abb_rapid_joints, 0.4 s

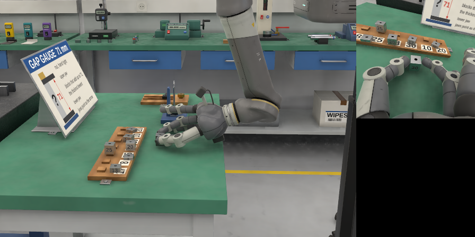R joints -37 86 2 115 74 -108 128, 536 165 878, 94 -6 -33, -2 -99 14, 26, tips 0 -26 176, 30 108 170, 0 24 178, -30 100 175. Torso joints 977. Base. Camera 441 1365 1298, 5 -95 -30, -100 -5 -1
MoveAbsJ [-37.0,86.3,2.2,115.2,73.6,-107.8,128.2], vmax, fine, tool0;
g_MoveTo 26.4;
Set_thumb [0.0,-25.6,176.1];
Set_index [30.3,108.3,170.1];
Set_middle [0.0,24.0,178.2];
Set_ring [-30.3,99.5,174.8];
Set_torso [977.1];
Set_base [0.0,0.0,0.0];

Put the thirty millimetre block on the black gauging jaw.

MoveAbsJ [-26.6,70.3,6.1,123.8,53.3,-76.9,108.0], vmax, fine, tool0;
g_MoveTo 32.7;
Set_thumb [0.0,-29.0,176.1];
Set_index [30.3,123.6,157.8];
Set_middle [0.0,26.5,177.8];
Set_ring [-30.3,119.5,161.4];
Set_torso [978.5];
Set_base [0.1,0.0,0.0];
